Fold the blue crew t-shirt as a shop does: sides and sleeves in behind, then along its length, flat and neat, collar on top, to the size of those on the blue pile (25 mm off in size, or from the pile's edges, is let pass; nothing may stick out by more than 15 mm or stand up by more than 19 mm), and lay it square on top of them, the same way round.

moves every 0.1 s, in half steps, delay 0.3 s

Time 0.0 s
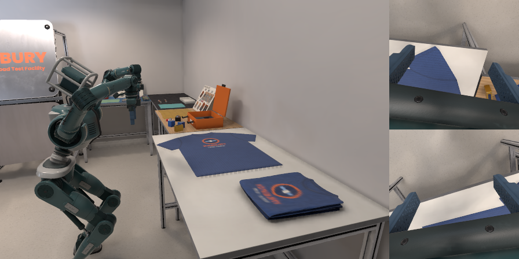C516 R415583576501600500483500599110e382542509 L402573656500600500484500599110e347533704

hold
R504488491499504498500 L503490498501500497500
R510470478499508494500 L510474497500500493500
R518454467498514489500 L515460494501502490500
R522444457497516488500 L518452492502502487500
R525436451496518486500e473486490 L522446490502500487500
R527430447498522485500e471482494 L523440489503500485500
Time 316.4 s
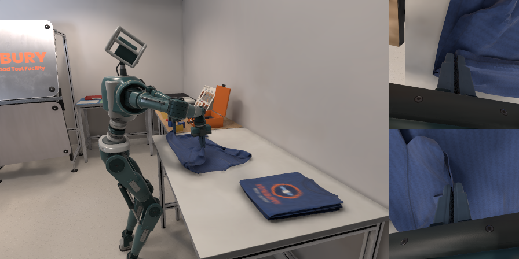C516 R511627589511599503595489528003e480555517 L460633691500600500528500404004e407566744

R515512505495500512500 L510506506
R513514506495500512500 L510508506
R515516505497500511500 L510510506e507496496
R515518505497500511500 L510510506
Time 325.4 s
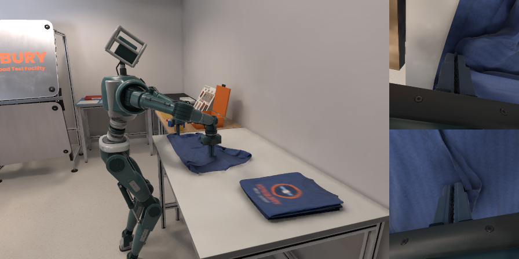C516 R524640586501600500596499529004e486560527 L466640696500600500529500404004e409567742

R531500505498500508500
R531498505498500508500
R528498504497500506500
R521498504499500505500
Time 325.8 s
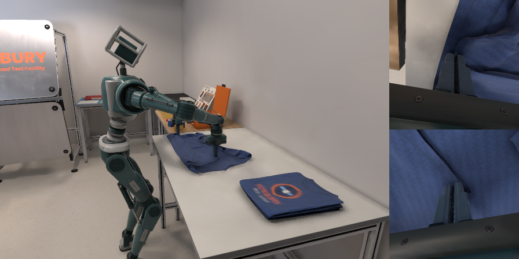C516 R529640587497600499596503529004e488560531 L466640696500600500529500404004e409568742

R515498503
R510492501498500501500
R508486502
R506476503
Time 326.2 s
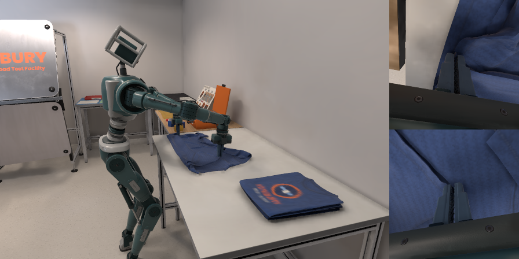C516 R535640588491600497595509529004e491561537 L466640696500600500529500404004e409568742

R505468501
R504460500
R502458499
R500474500
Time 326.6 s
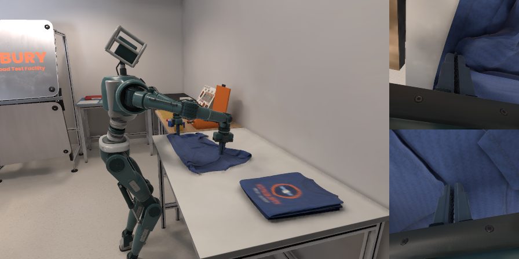C516 R537637588490599497595510529004e491560539 L466640696500600500529500404004e409568742

hold
R500500500
hold
R495498499
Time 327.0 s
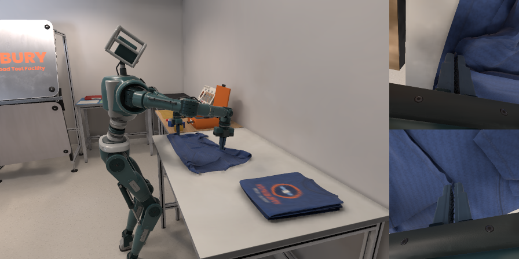C516 R537629588491600497595510529004e491557537 L466640696500600500529500404004e409568742

R468492493503500501500
R442488488e479484452
R428486484505500501500 L500500500
R428488484
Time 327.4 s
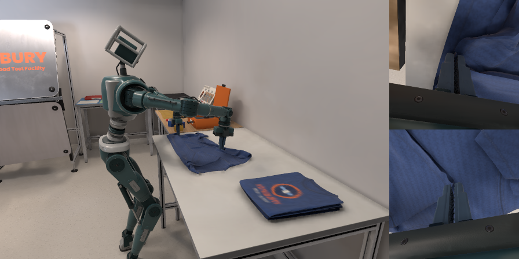C516 R536629588490599497595510529004e491557537 L466640696500600500529500404004e409568742

R433490484505500501500
R435492484506500503500
R435496484506502503500
R437498483505502504500
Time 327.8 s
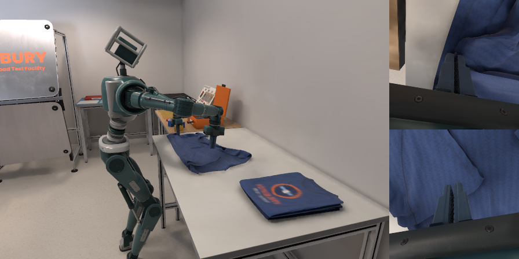C516 R521626585490600500595509529004e486555526 L466640696500600500529500404004e409568742

R437502483505500504500
R436504482506500503500
R435508480508500502500
R435512480509500504500
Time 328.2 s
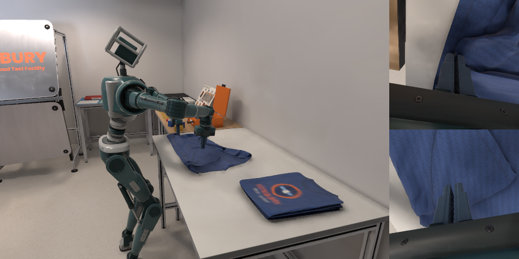C516 R506625581488599505595510529004e476554514 L466640696500600500529500404004e409568742

R439516482509500504500
R446518487509500504500
R459518489506500503500
R473520490506502503500
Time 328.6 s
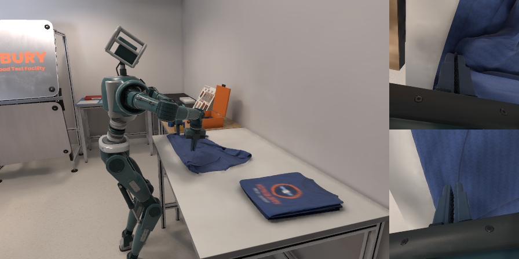C516 R494627577487598511595510529004e469554507 L466640696500600500529500404004e409568742

R486524492506502503500
R495526491505500501500
R500530488505500501500
R503532485505500501500
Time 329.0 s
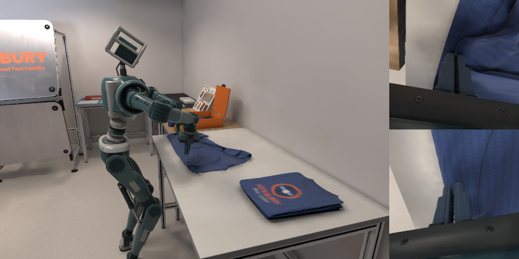C516 R486632574485597516595510529004e462554502 L466640696500600500529500404004e409568742

R503526482
R505518481503500501500
R505512481
R505506481
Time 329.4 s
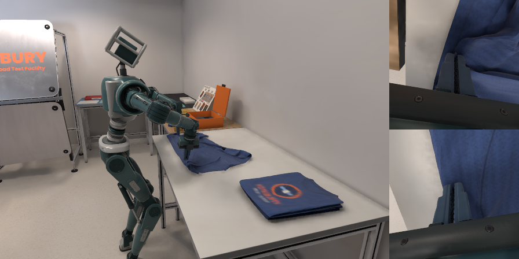C516 R486638571484597520595510530004e460555501 L466640696500600500529500404004e409568742

R507502480
R507500480
R506500478
R508500477
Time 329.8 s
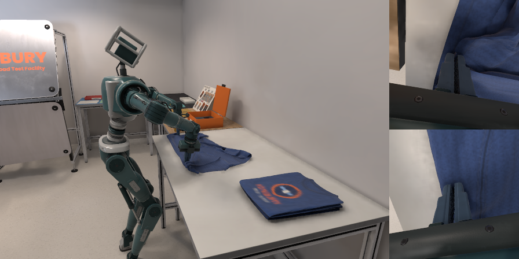C516 R487641567483596521595510530004e458555500 L466640696500600500529500404004e409568742

R508502477
R508502477
R508500477
R508500477
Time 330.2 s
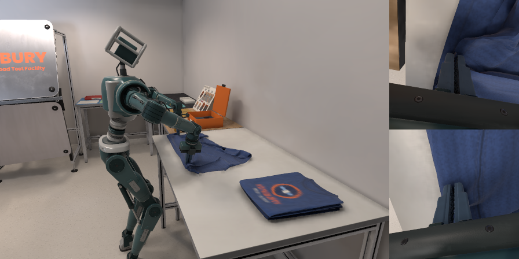C516 R489641562483596521595510530004e455554498 L466640696500600500529500404004e409568742

R507500475
R507500473
R509500472
R509502472
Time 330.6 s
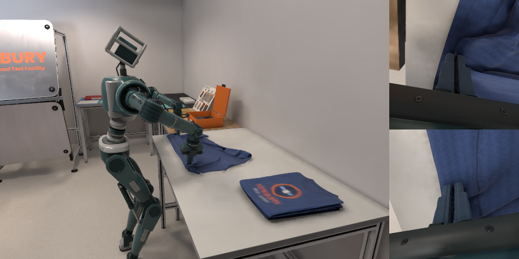C516 R490641557483596521595510530004e454553497 L466640696500600500529500404004e409568742

R507502473
R508500474
R508500474
R508500477
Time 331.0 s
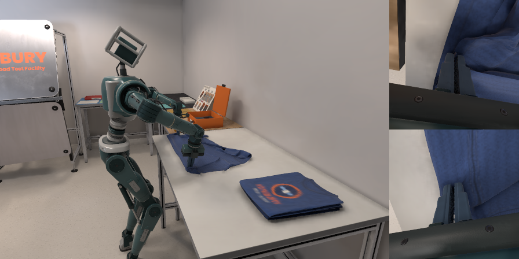C516 R492641551483596521595510530004e451552496 L466640696500600500529500404004e409568742

R507500480
R506500483
R505494485
R505484488497500499500
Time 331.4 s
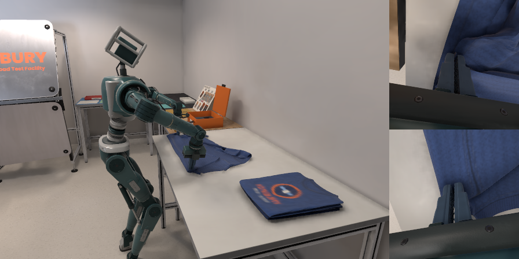C516 R494641546483596521595510530004e449551495 L466640696500600500529500404004e409568742

R505472493496500498500
R506464494496500498500
R506456494495500499500
R505456497495500499500
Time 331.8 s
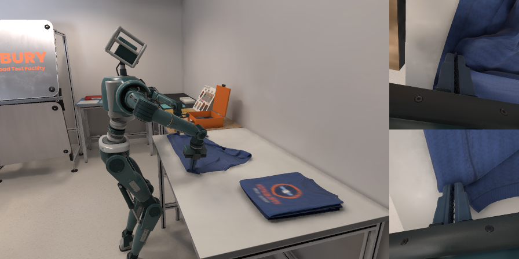C516 R495638543483597520595510530004e448551495 L466640696500600500529500404004e409568742

R504472500
R503490501498500501500
R500500500
hold
